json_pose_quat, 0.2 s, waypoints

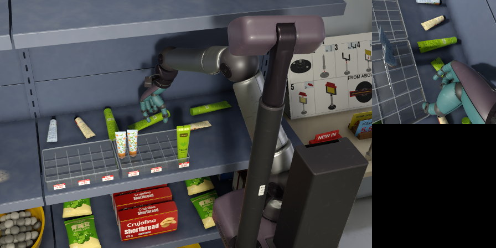R 508 248 939, -33 -18 -92, 69 62 -37, 38, tips 15 10 124, 15 83 126, 6 44 74, -10 40 66, -22 39 59. Base. Camera -769 577 1967, 74 -25 -62, -29 -96 4
{"arm": {"position": [0.508, 0.248, 0.939], "rotation": [0.117, -0.404, -0.894, 0.155], "gripper": 0.038, "thumb": [0.015, 0.010, 0.124], "index": [0.015, 0.083, 0.126], "middle": [0.006, 0.044, 0.074], "ring": [-0.010, 0.040, 0.066], "little": [-0.022, 0.039, 0.059]}, "base": [0.000, 0.000, 0.000]}

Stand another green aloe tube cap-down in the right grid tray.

{"arm": {"position": [0.560, 0.254, 0.930], "rotation": [-0.070, -0.515, -0.838, 0.169], "little": [-0.021, 0.039, 0.059]}}
